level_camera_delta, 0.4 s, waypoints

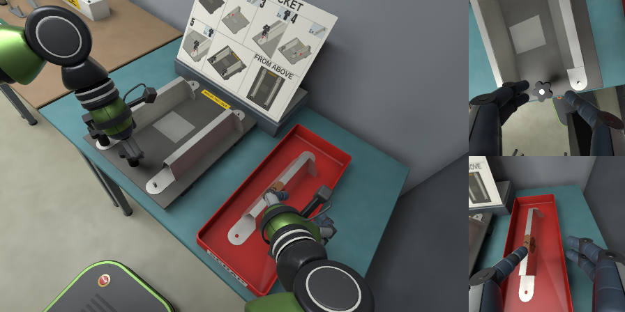R 179 435 187, 46 67 58, 78 0 -62, 60, tips 0 -39 146, 12 38 146, -12 38 147. L -167 453 337, 5 96 26, 51 20 -84, 55, tips 0 37 145, 12 -35 146, -12 -35 147. Base. Camera 568, 10 82 56, 99 -12 0

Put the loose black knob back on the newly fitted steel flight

R500500500500500500501t500500500i500500500m500501499 L477528510469462501500i500500500m500499500 B500500500
